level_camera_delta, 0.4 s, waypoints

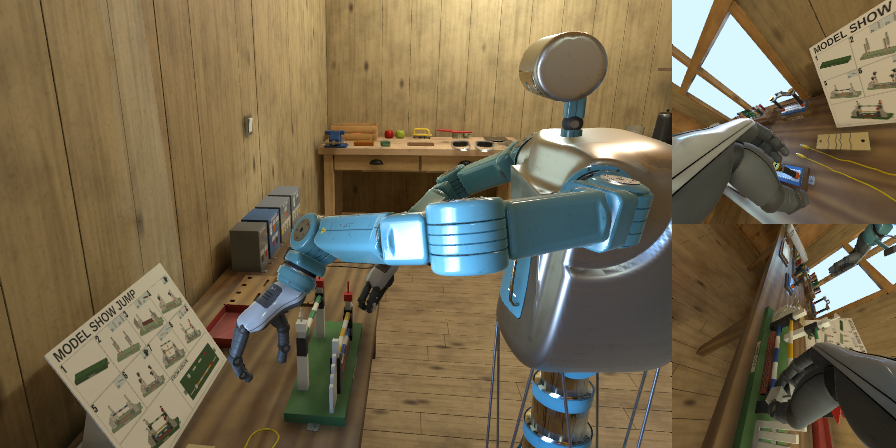R 85 597 1197, -24 95 20, -61 1 -79, 17, tips 14 30 124, 20 62 125, 4 62 126. L -125 465 728, 0 100 -1, 79 0 61, 53, tips 15 -13 125, 21 -80 126, 4 -81 126. Base. Camera 725, 0 30 95, 100 1 0

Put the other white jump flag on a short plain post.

R472457394501556500485t501514496i500490497m500494498 L500500500500500500501t500501500i500500500m500500500
